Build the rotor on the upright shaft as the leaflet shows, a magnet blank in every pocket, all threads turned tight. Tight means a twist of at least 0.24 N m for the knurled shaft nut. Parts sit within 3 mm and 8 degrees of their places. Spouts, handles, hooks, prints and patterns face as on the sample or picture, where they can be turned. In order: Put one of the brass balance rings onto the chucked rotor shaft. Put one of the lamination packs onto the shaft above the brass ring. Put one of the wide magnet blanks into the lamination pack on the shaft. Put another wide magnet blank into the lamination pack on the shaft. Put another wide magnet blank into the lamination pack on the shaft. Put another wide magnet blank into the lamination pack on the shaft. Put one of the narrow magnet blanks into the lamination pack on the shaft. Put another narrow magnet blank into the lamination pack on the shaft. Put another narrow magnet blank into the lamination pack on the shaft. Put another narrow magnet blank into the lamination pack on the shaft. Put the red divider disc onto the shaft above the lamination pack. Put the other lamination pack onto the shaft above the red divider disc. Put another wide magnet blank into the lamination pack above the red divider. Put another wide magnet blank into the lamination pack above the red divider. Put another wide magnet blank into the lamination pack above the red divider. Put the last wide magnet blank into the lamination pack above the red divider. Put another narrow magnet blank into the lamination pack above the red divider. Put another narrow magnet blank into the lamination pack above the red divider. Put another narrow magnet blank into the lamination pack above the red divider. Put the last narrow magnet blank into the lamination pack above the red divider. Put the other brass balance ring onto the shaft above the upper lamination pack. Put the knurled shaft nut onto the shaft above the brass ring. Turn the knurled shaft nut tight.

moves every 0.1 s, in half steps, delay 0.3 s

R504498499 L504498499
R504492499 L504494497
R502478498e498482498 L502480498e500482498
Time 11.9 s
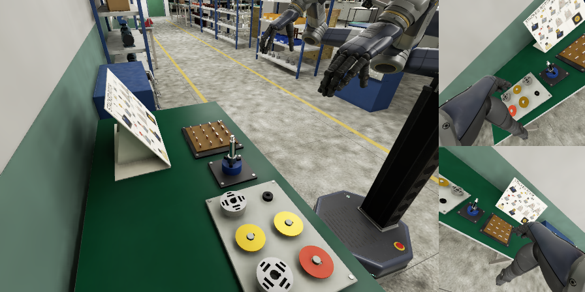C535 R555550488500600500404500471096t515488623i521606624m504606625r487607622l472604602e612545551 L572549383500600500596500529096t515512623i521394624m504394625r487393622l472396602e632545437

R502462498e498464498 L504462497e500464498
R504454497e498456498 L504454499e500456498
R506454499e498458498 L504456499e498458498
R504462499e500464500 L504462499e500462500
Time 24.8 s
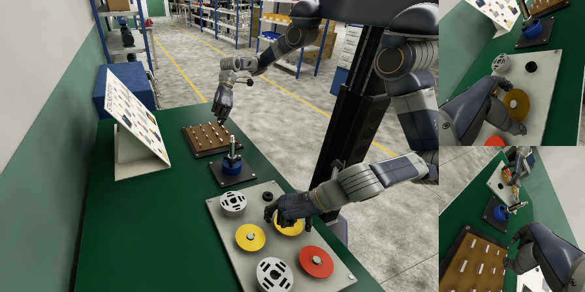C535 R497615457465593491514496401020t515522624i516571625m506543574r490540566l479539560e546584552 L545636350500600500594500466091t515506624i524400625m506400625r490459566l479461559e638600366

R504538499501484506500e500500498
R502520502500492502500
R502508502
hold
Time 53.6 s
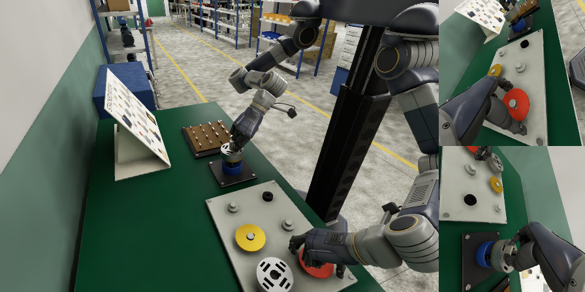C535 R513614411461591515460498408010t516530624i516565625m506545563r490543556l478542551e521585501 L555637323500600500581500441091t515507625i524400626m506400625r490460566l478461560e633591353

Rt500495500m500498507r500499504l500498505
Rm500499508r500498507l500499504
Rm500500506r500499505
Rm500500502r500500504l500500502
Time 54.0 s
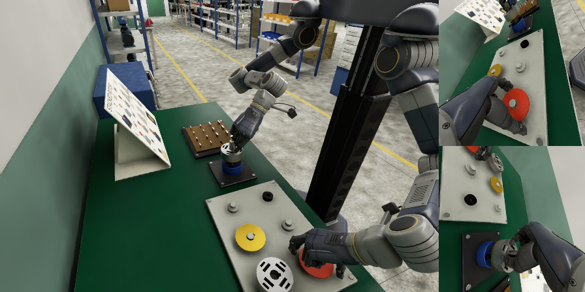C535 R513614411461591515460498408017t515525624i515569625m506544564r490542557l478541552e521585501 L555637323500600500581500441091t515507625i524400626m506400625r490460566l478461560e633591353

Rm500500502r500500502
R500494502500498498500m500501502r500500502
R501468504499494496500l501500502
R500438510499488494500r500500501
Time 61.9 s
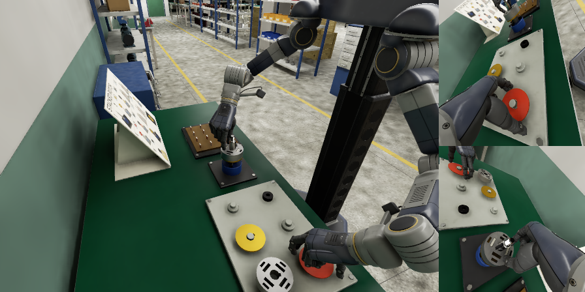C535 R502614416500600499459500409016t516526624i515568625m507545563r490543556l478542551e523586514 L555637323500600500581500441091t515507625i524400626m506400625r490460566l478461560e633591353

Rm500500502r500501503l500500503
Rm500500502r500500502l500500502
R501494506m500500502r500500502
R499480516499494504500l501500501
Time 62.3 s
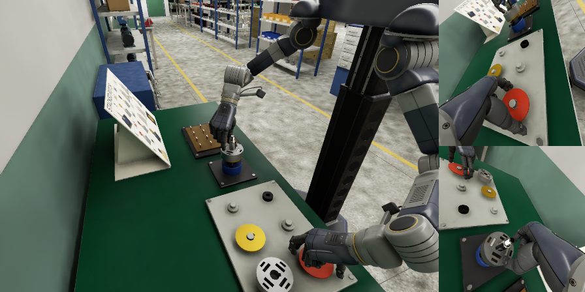C535 R502614416501600499459500409019t515523624i515571625m506544571r490540563l478540556e523586514 L555637323500600500581500441091t515507625i524400626m506400625r490460566l478461560e633591353

R497468533499488508500m500500502l501500501
R493480558500478512500
R493498576501472516500l500499501e526500571
R492512583501468518500
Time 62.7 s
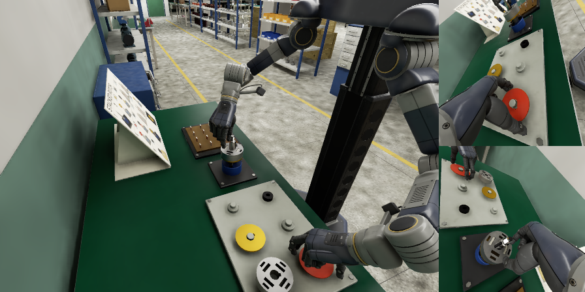C535 R502611418498600499462498408019t515523624i515571625m506544573r490541565l478540558e522585516 L555637323500600500581500441091t515507625i524400626m506400625r490460566l478461560e633591353

R490518585501468518500
R490522583501468516500
R491524581501468516500
R491528581501468518500
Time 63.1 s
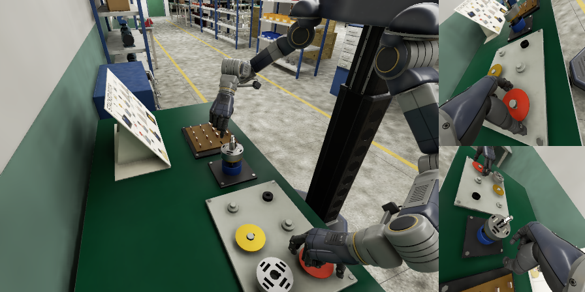C535 R500611431488599498479496402019t515523624i515571625m506544574r490541566l478539559e528585529 L555637323500600500581500441091t515507625i524400626m506400625r490460566l478461560e633591353

R491530581503468518500e552498554
R491534579503468518500e548494547
R491538577501468518500
R493542566501470516500
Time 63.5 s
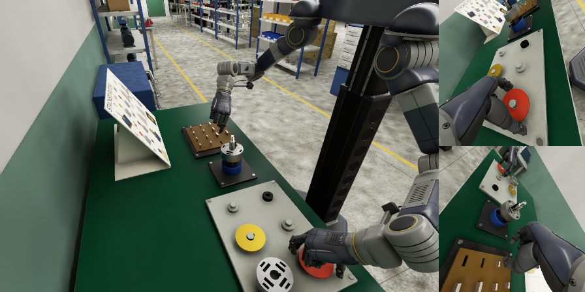C535 R497617451475597493506495400019t515523624i515571625m506544574r490541566l478539559e540588543 L555637323500600500581500441091t515507625i524400626m506400625r490460566l478461560e633591353

R494544552502474514500
R497538531502482510500
R498528514501490506500
R501516504
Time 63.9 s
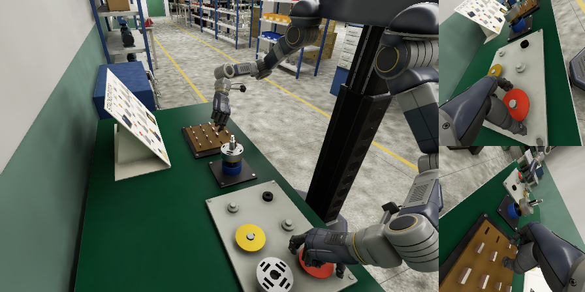C535 R494624464466593488526497404019t515523624i515571625m506544574r490541566l478539559e552588552 L555637324500600500581500441091t515507625i524400626m506400625r490460566l478461560e633591353

hold
hold
hold
hold
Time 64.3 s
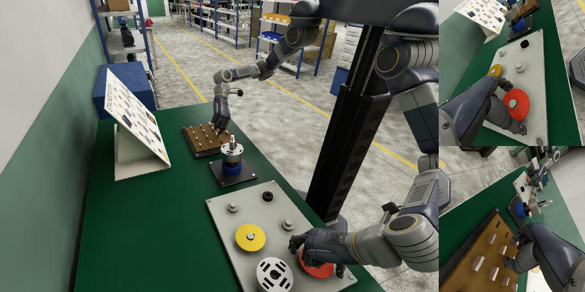C535 R494631468462591485535500406019t515523624i515571625m506544574r490541566l478539559e555589552 L555637323500600500581500441091t515507625i524400626m506400625r490460566l478461560e633591353

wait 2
R502514502
R502528502500498502500t500503500i500496500
R500526502t500504500i500495500
R500516502i500495500
R502508502t500503500i500495500
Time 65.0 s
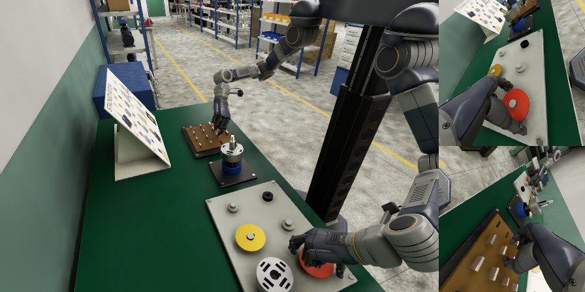C535 R494632468462592486535500406019t515523624i515571625m506544574r490541566l478539559e556590552 L555637323500600500581500441091t515507625i524400626m506400625r490460566l478461560e633591353

Rt500503500
Rt499500500i500498500
Rt500505499i501494498m500500499l501500499
Rt500508498i501490497m500500497r500500497l501500497
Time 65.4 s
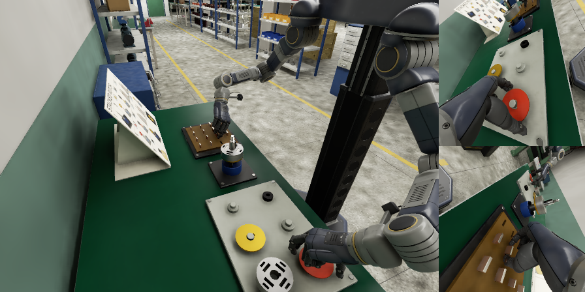C535 R494636468462591485536500407012t516527624i515565626m506544574r490541566l478539559e557591551 L555637323500600500581500441091t515507625i524400626m506400625r490460566l478461560e633591353

R500498502
R500488502t500506499i500494499m500500497r500500497l501500497
R502474500i501494499m500500497r500500497l501501498e487486508
R503456493500494500500m500500497l501501498
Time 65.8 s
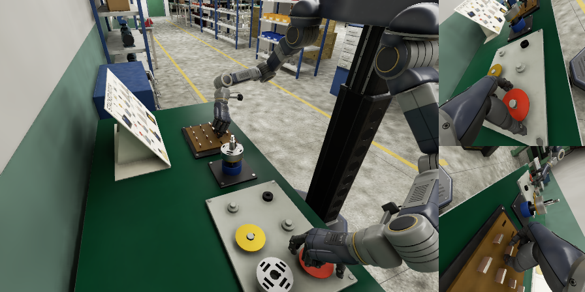C535 R494636468462591485536500407010t515529624i516563625m506544573r490541565l479539558e557591551 L555637323500600500581500441091t515507625i524400626m506400625r490460566l478461560e633591353

R506444485500486500500m500500497r500500497l500500498
R514438461500474500500t500505499i500495499m500500497r500501498l500501498
R522440439500466500500t500504499i500496499
R526448425500464500500l500501500
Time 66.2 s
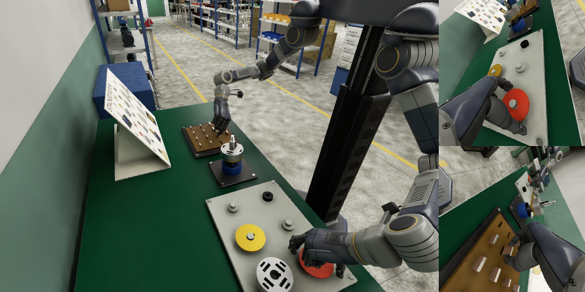C535 R494631468462591485538500407010t515529624i515563625m506544569r490541561l479540555e554589552 L555637323500600500581500441091t515507625i524400626m506400625r490460566l478461560e633591353

R527454418500464500500t500503499i500497499m500500501l500500501e420470457
R528460416500462500500r500500501e420470448
R531464418498462500500e425470438
R530468416498464500500t501504499i501496499
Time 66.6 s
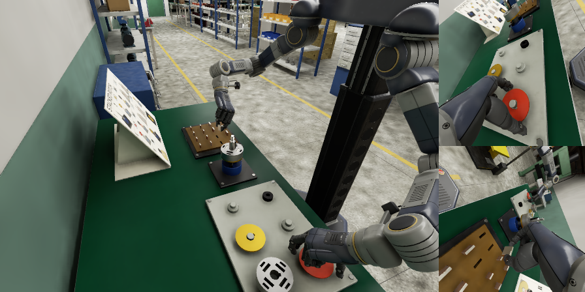C535 R498618456467591477557501418010t515529624i515563626m507544566r490541559l479541553e540583548 L555637324500600500581500441091t515507625i524400626m506400625r490460566l478461560e633591353

R528472414500464500500t501506499i501494498
R528480416500464500500m500500499r500501499l500500499
R526490423498468500500t500508498i501493498m500500498r500501498e458480420
R518506448498478500500t500510498i501491498m500500497r500501498l500501498
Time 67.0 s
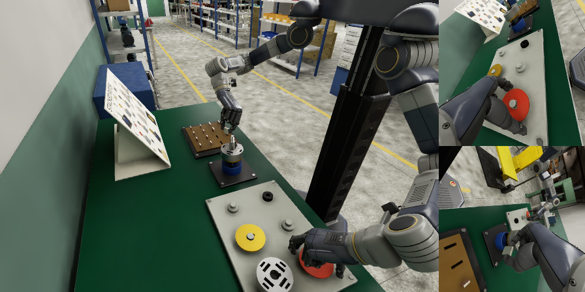C535 R504610437474591469578501437010t515529624i515563625m507544567r490541560l478541554e524577535 L555637323500600500581500441091t515507625i524400626m506400625r490460566l478461560e633591353

R510520476500488500500t500511497i501490497r500501498
R505516495t501509498i501491498m500501498r500501498
R502506502498498500500t501505499i501494499
Rm500500501
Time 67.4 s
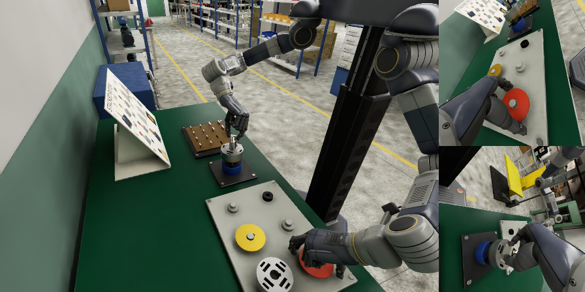C535 R509608421482591464590500456010t515529624i515563625m507544566r490542559l478541553e515573519 L555637323500600500581500441091t515507625i524400626m506400625r490460566l478461560e633591353

Rt500504499i501495498r500499501l501499501
Rt500503499m500499503r500499502l501499502
Ri500496499r500499503
Rt500505499i500495499m500500502
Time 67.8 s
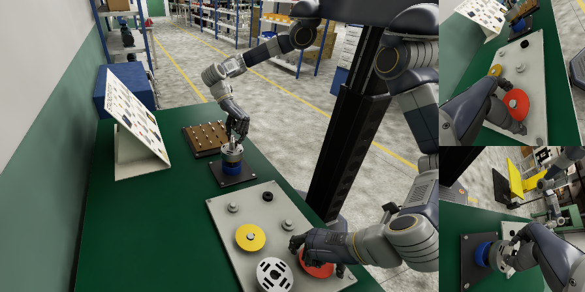C535 R510611419483591463591500459010t515529624i515563626m507545564r490543557l478542552e515574517 L555637323500600500581500441091t515507625i524400626m506400625r490460566l478461560e633591353

Rt501507499i501494499
Ri501493498m500500499r499500499
Rt500507498l500500499
Rt500506498
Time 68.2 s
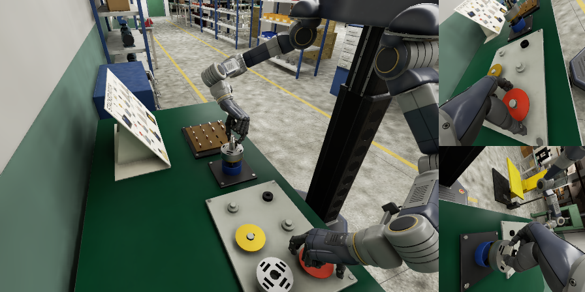C535 R510611419483591463591500459010t515528624i515563625m507544566r490542560l479541554e515574517 L555637323500600500581500441091t515507625i524400626m506400625r490460566l478461560e633591353

Rt500505499i501495499
Rt500506499
R501502504t500507499i501494499
R501504504
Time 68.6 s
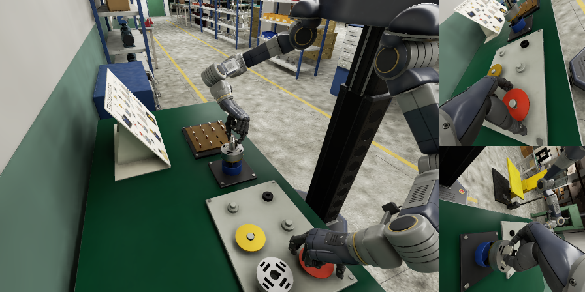C535 R510611419483591463591500459009t515529624i515563625m507544566r490542559l478541553e515574517 L555637323500600500581500441091t515507625i524400626m506400625r490460566l478461560e633591353

R503504504t500505499
R502506502t500504499i500495499m500500501l501500501
R500506502m500500502r500500501
R500504502
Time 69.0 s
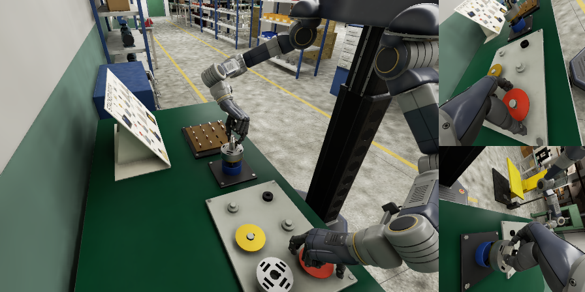C535 R510611419483591463591500459009t515529624i516563626m507544565r490542559l478541553e516574518 L555637323500600500581500441091t515507625i524400626m506400625r490460566l478461560e633591353

Rr500500501l500500501
Rt501503499i501496499m499500501r500500501
Rt500502499i500497499m499500502r500499502l500499502
Ri500498499m500500503r500499502
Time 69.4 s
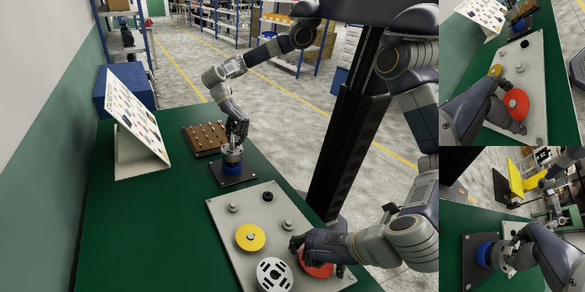C535 R510613419483591463591500459010t515529624i515563626m507544567r490542559l479541554e516575518 L555637323500600500581500441091t515507625i524400626m506400625r490460566l478461560e633591353

R502502502t500502500r500499502l501499502
R502504502t500503499i500497499m500500501r500500501
R501504504t500501500i500499500m500500499r500500499l500501500
R501502504t500499500i500501500l500501499
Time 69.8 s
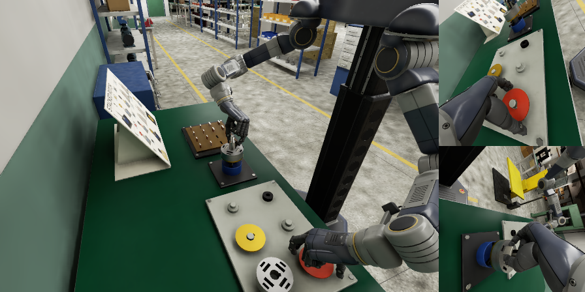C535 R510613419483591463591500459010t515528624i515563626m506543569r490541561l478540556e516575518 L555637323500600500581500441091t515507625i524400626m506400625r490460566l478461560e633591353

Rt500498500i500502500
Rt500496500i500503500
Rt500495500i500505500
Rt500497500i500508500m500500502r500500502l500500501
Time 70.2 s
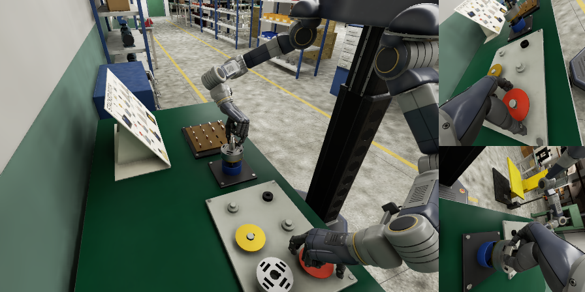C535 R510614419483591463591500459011t515528624i515564626m507543569r490541562l478540556e516575518 L555637323500600500581500441091t515507625i524400626m506400625r490460566l478461560e633591353

Ri500507500l500500502
Ri500505500m500500502r500500502
Rm500500503r500500502l500500502
Rr500500502
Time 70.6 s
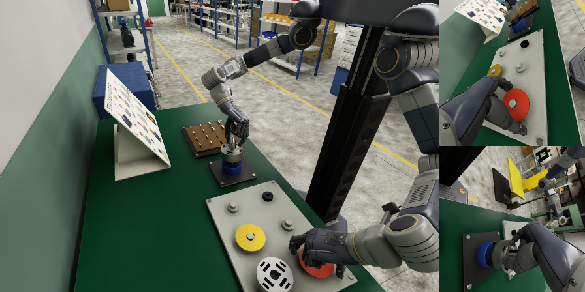C535 R510614419483591463591500459018t515523624i515569625m507543569r490541562l478540556e516575518 L555637323500600500581500441091t515507625i524400626m506400625r490460566l478461560e633591353

Rm500500502r500500502l501500501
R501496504500502500500i499500500
R501480516502506498500i499499500l501499501
R499468531505512495500i500498500
R495478556509522490500e510490545
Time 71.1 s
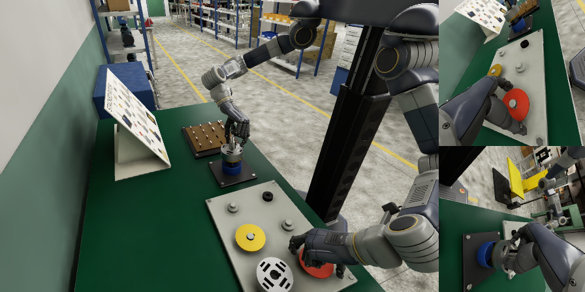C535 R510614419483591463591500459021t515523624i515574625m507543573r490540565l478540559e516575518 L555637323500600500581500441091t515507625i524400626m506400625r490460566l478461560e633591353

R492498574510530488500i500498500e523500563
R492512585512532488500e531508566
R492516585512530488500i500499500e537512561
R494520582512530486500e540510558
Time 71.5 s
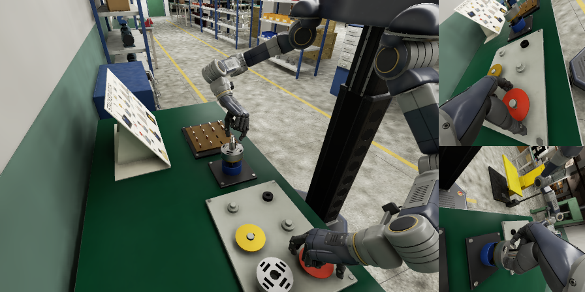C535 R509609426483593468587498451020t515523624i515572625m507543574r490540566l479539560e517574523 L555637323500600500581500441091t515507625i524400626m506400625r490460566l478461560e633591353

R493524580512532486500e541508554
R493526578512532488500
R491528579512532488500
R491532577512530486500
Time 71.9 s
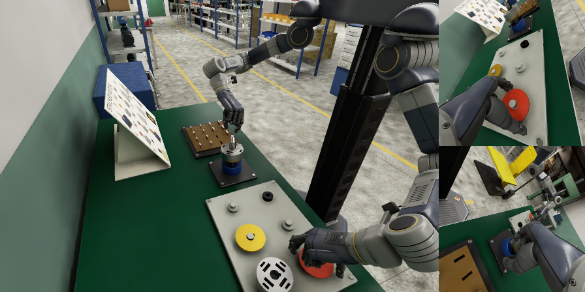C535 R507613444486597480573496431020t515523624i515571625m507543574r490540566l479539560e525576538 L555637323500600500581500441091t515507625i524400626m506400625r490460566l478461560e633591353

R492538572514530487500e538504534
R494542562512528490500e535504529
R494542550511524490500
R497536531507518493500
